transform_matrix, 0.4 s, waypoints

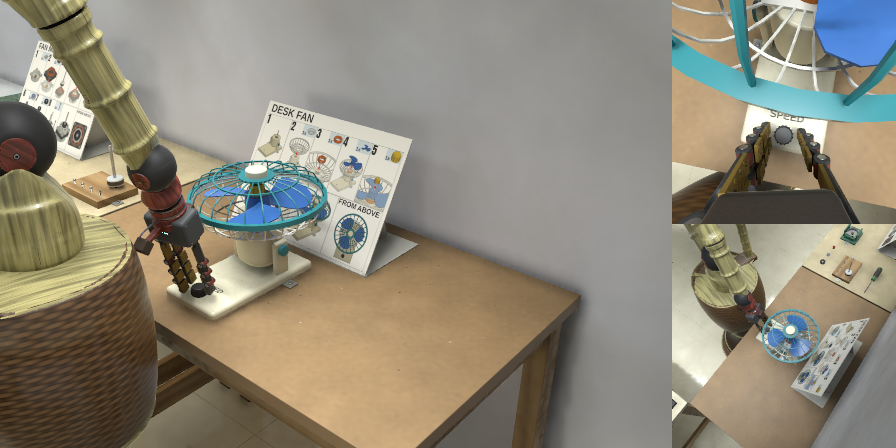R 307 13 53, 26 12 -96, 46 -89 1, 42. Camera -146 -1129 779, 50 74 -45, 82 -57 0
matrix: 0.849 0.461 0.259 0.307 0.444 -0.887 0.124 0.013 0.287 0.010 -0.958 0.053; gripper: 0.042

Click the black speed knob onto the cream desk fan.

matrix: 0.849 0.461 0.258 0.286 0.444 -0.887 0.125 0.004 0.287 0.009 -0.958 0.210
